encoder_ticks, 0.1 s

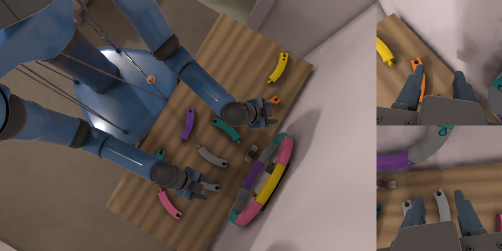R joints -14 6 102 -2 -66 2, 601 -93 160, 65 14 -74, 20 -98 0, 47. L joints -9 14 94 -33 -81 50, 621 254 177, 48 47 -75, 70 -71 0, 47. Torso joints 757. Base. Camera 461 -7 1462, -3 4 -100, 79 61 0
1890,2112,3212,2030,1297,2075,47,1950,2212,3116,1678,1121,2618,47,757,0,0,2048

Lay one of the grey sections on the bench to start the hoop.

1891,2113,3217,2030,1291,2074,47,1949,2213,3122,1677,1115,2615,47,731,0,0,2048
